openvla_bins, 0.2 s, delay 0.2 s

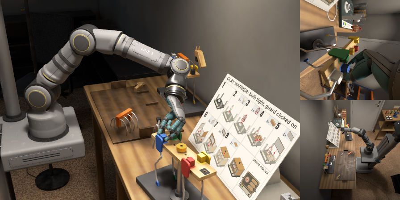R 41 103 1043, -60 80 -2, 52 37 -77, 15, tips 13 20 104, 13 59 105, 6 36 59. Base. Camera 761, 0 -90 -44

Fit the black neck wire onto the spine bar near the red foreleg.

130 122 126 128 128 128 48 128 128 128 128 128 128 128 128 129 128 128 128
